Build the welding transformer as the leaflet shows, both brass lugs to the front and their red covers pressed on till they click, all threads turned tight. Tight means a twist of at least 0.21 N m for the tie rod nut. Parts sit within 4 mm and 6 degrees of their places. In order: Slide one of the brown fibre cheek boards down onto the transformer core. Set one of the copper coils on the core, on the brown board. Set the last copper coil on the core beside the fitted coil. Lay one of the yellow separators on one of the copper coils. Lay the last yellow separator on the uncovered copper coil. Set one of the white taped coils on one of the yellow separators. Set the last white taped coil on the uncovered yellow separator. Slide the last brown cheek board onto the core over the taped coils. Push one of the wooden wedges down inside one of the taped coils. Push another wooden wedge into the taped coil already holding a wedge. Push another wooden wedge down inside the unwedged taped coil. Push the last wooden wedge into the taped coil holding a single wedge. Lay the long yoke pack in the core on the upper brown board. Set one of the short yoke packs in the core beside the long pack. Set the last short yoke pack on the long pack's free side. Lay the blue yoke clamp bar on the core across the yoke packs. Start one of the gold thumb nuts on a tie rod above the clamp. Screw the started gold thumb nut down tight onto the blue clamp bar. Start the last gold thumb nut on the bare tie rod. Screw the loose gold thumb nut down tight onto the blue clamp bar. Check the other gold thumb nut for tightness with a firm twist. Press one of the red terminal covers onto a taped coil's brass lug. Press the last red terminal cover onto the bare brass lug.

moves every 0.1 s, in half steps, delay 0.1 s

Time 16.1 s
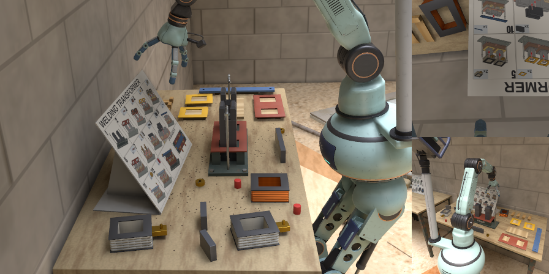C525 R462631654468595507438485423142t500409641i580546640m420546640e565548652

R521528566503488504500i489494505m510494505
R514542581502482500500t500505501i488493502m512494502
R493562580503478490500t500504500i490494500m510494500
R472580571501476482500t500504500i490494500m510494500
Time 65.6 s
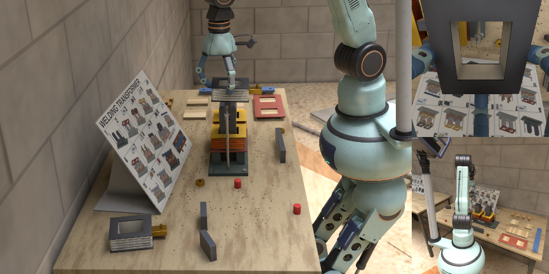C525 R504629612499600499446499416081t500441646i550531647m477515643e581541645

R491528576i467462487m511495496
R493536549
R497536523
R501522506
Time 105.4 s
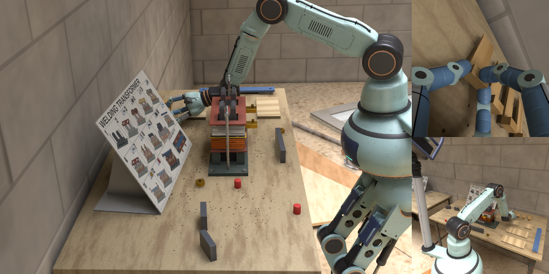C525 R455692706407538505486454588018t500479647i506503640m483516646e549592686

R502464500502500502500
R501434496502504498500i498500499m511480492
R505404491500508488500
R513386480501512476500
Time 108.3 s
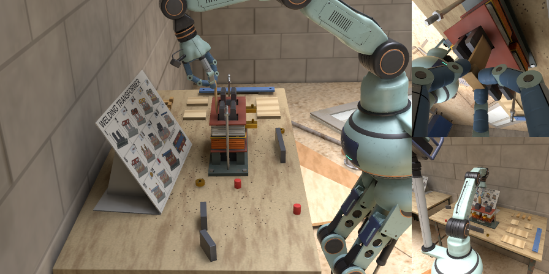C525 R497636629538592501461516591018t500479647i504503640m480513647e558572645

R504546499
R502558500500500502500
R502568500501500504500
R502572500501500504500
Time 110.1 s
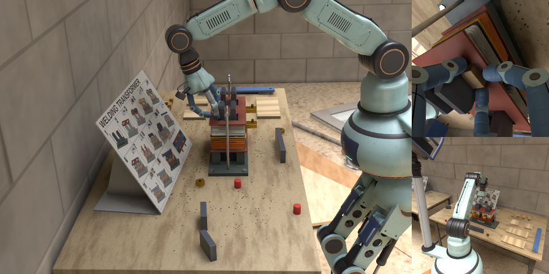C525 R498659629536593501460514591038t500470646i517510643m474518646e556575645

R496486501i510505503m491501500
R488468504t500498500i506503502m497498500
R481472523501504504500t500503500i499499500m504497500
R475488550503508510500t500509498i491495497m513493497
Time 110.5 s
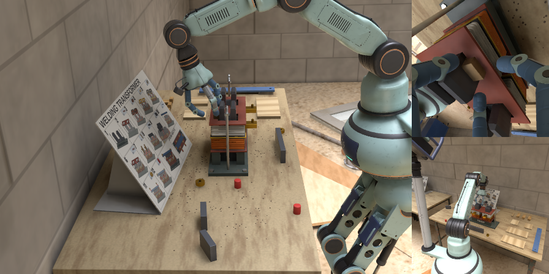C525 R496654631535594501461513591053t500465646i526515646m467518646e556574646

R469502579511508521500t500501500i502501500m502500500
R464510600517504536500t500501500i501500500m502499500
R465514610523496547500t500498502i506504502m498502502
R467516610528488555500t500500501
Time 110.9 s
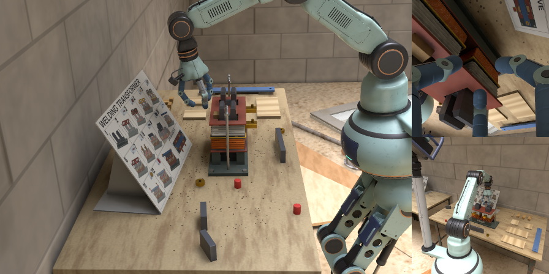C525 R487657651512599511462494592046t500468646i525514646m472516646e561567652

R466520614529480559500
R468522614524476555500
R472526615514478553500i501500500
R474530617503484552500
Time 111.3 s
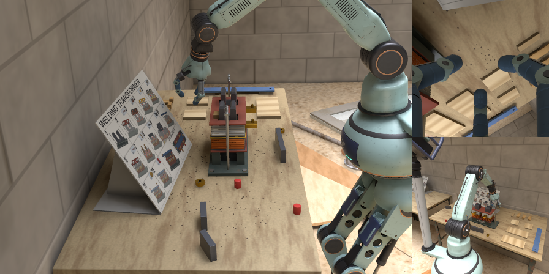C525 R480661673474593525458466584048t500468647i527516647m472516647e569559657

R476532618495494551500
R478532618487502552500
R478534616481506553500
R476536618482506555500
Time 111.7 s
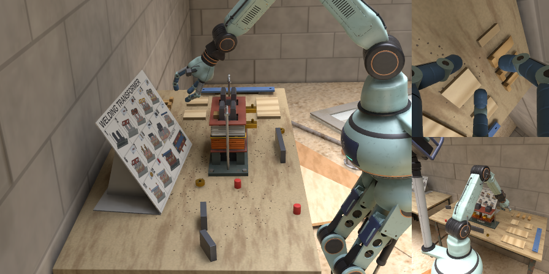C525 R473669701437576517473458587048t500468647i528516646m472516647e570559672

R473536623488498554500
R473538621493490553500
R471544611499488547500
R470550603501488538500
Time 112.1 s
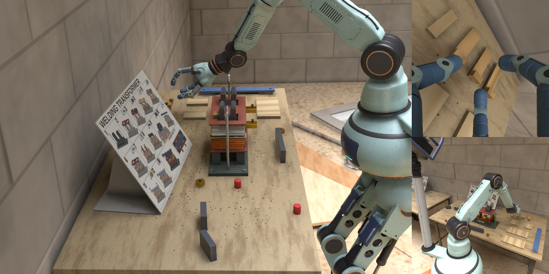C525 R465676726413549509485457589048t500468647i528516646m472516647e562575692

R472550575504492526500
R477546540502496512500
R486530516
R495512505500500502500
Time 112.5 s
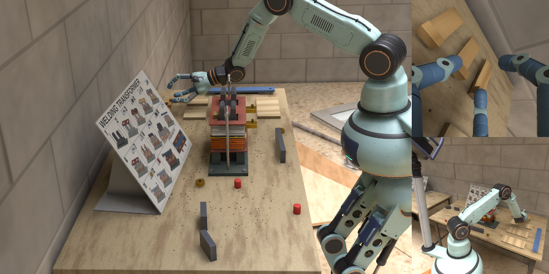C525 R460685736408538505486454588048t500468647i528516646m472516647e557590702

hold
hold
R491514495
R483528492
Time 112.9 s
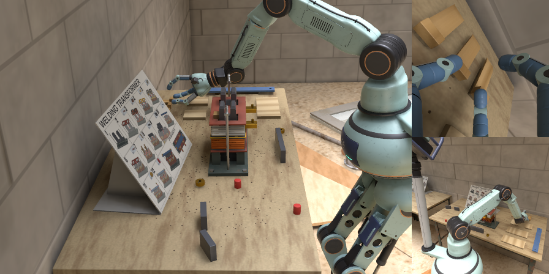C525 R459686736407538505486454588048t500468647i528516646m472516647e557592702

R481536495
R484530498
R492518499
R498506498
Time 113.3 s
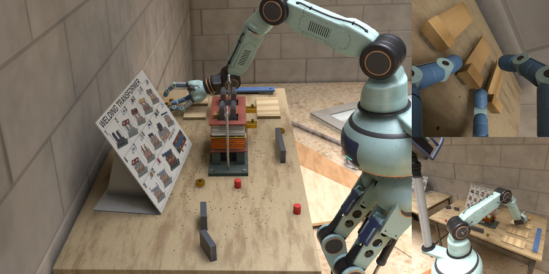C525 R456692736408538505486454588048t500468647i528516646m472516647e554597702

hold
hold
Rt500506500i495497500m505497500
Rt500512500i490494500m511494500
Rt500512500i490494500m511493500
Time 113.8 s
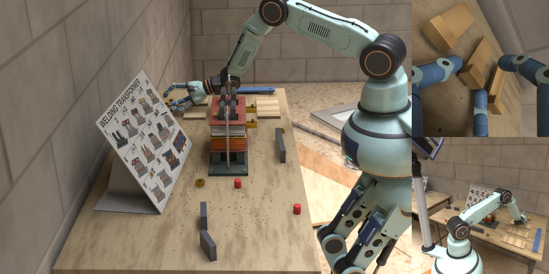C525 R456692735408538505486454588043t500471647i526515647m474515647e554598702

Rt500512500i490494500m511493500
Rt500502499i492495500m502498499
Rt500506497i496497497m508493495
Rt500510494i492495494m514488491
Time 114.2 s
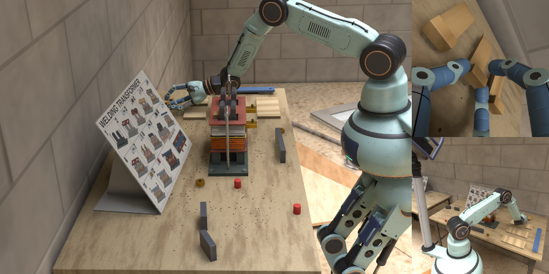C525 R456692735408538505486454588027t500477648i515508647m479515649e554598702

Rt500514493i489494492m518486489
Rm515486491
Ri495498497m513484492
Ri498499499m511483492
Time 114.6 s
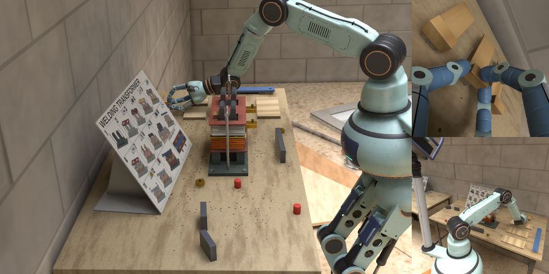C525 R456692735408538505486454588018t500479646i507504641m484516646e554598702

Rm511482492
hold
R500496500
R500478500502500502500i498500499m511481492
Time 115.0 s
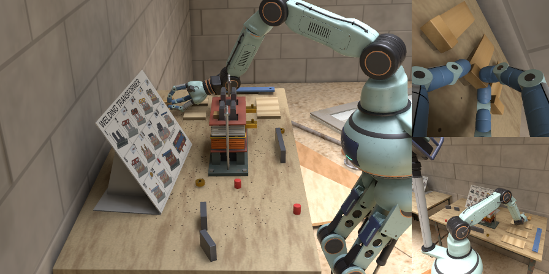C525 R456692735408538505486454588018t500478646i507503640m483515646e554598702

R502456498504500501500
R508428487508500499500
R516406473516498496500i499500500m511481492
R532402453529496490500
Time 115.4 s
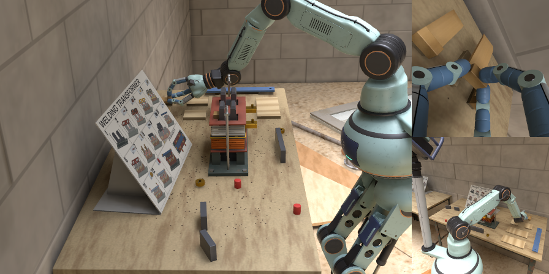C525 R457683734407537506486451586018t500478646i506504640m483514646e556590700

R545408435538492482500
R552418422545486475500m511480491
R557426415552482470500
R558428413558474468500i499499499m511481491
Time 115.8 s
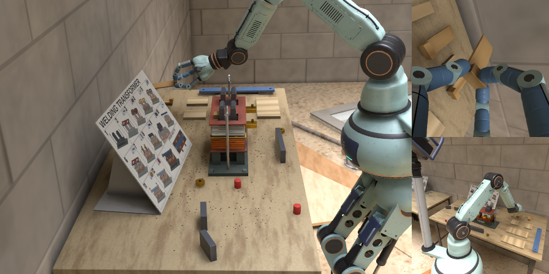C525 R468661719413547513472429565019t500478646i506504640m482513647e571561682

R559426415560468469500
R557426419559464471500
R554424422559460473500
R552424426559456475500
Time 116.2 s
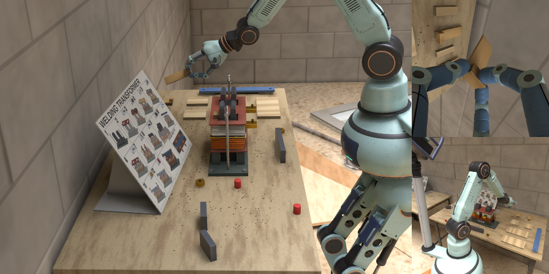C525 R481645701420558516445419519018t500478646i505503640m481513647e590545668

R552424426559452475500
R552424424559450477500
R552426424558450480500
R554432422556450482500
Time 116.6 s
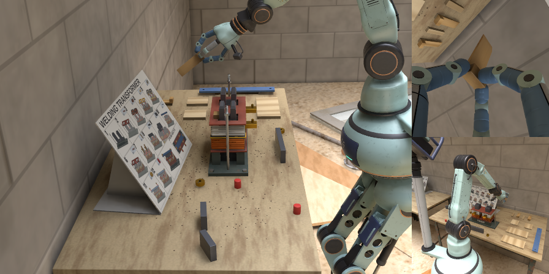C525 R493629686425564515436433463018t500478646i505503640m481513647e611537660

R555438419554448482500
R557448417552444481500
R559456415550442481500
R562466410550440479500
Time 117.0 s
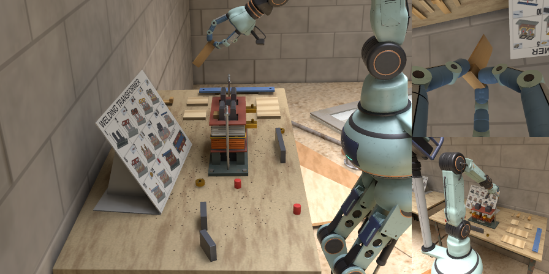C525 R506616669427568512453465419018t500478646i505503640m481513647e631535658

R564478408545440477500
R563494406541436476500
R563510404537436473500
R557530403530438467500
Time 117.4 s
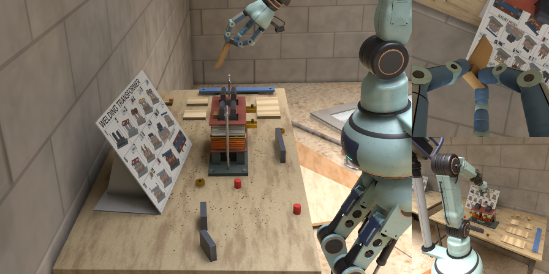C525 R520613650435576505493500400018t500478646i505503640m481513647e641536662

R547548404525440466500
R520566416519452465500
R495576436514468468500
R477568463509484477500
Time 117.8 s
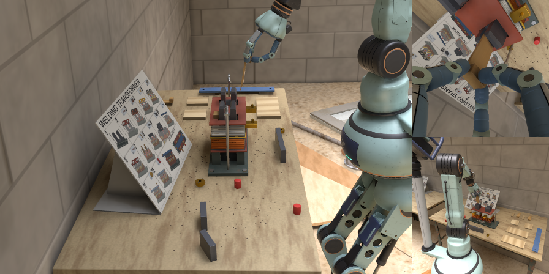C525 R529622633452588498530514406018t500478646i505503640m481513647e634535663

R472548486504496487500
R482526499501500494500
hold
hold
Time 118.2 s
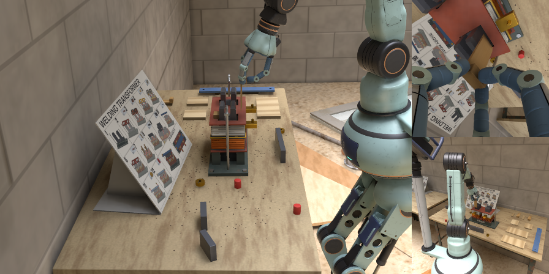C525 R524633628464593500538514408018t500478646i505503640m481513647e619536657

hold
R494510499503502504500
R490520497503504506500
R490528497
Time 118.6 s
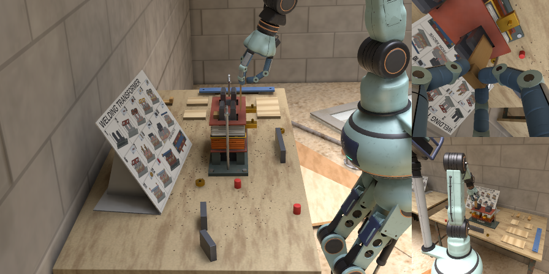C525 R524634628462592501537516408018t500478646i505503640m481513647e617536657

R492534499500502502500
R494546501
R498560500500500498500
R498570500
